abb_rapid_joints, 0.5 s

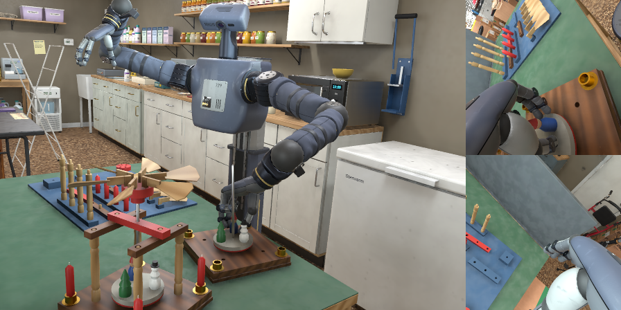R joints 114 56 -69 114 88 -102 57, 461 -228 412, 0 0 -100, 100 0 0, 96, tips 15 -12 123, 21 106 124, 4 106 125, -13 107 122, -28 104 102. L joints 64 70 -71 65 125 -73 -111, 534 480 62, 29 0 -96, -1 100 0, 32, tips 15 -24 124, 24 -71 126, 6 -70 125, -10 -41 62, -22 -40 56. Torso joints 696. Base. Camera 1236 1057 466, -74 -63 -24, -66 75 5
T_ROB_R: MoveAbsJ [114.3,55.6,-69.1,114.2,87.7,-102.4,57.1], vmax, fine, tool0;
T_ROB_R: g_MoveTo 96.0;
T_ROB_R: Set_thumb [15.0,-12.0,123.1];
T_ROB_R: Set_index [21.1,105.7,124.2];
T_ROB_R: Set_middle [4.0,106.3,125.3];
T_ROB_R: Set_ring [-12.5,106.7,121.6];
T_ROB_R: Set_little [-28.1,104.4,102.2];
T_ROB_L: MoveAbsJ [63.7,70.2,-71.3,64.6,125.4,-73.1,-111.0], vmax, fine, tool0;
T_ROB_L: g_MoveTo 31.5;
T_ROB_L: Set_thumb [14.7,-23.8,124.3];
T_ROB_L: Set_index [23.8,-70.5,125.5];
T_ROB_L: Set_middle [5.9,-70.2,125.4];
T_ROB_L: Set_ring [-10.2,-40.8,61.8];
T_ROB_L: Set_little [-21.7,-39.9,55.9];
Set_torso [696.2];
Set_base [0.0,0.0,0.0];

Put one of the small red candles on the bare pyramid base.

T_ROB_L: MoveAbsJ [66.4,74.3,-69.2,70.7,124.2,-75.9,-105.9], vmax, fine, tool0;
T_ROB_L: g_MoveTo 31.3;
T_ROB_L: Set_thumb [14.8,-23.6,124.4];
T_ROB_L: Set_index [23.8,-71.0,125.5];
T_ROB_L: Set_middle [5.9,-70.3,125.4];
T_ROB_L: Set_ring [-10.2,-40.4,65.2];
T_ROB_L: Set_little [-21.8,-40.0,58.2];
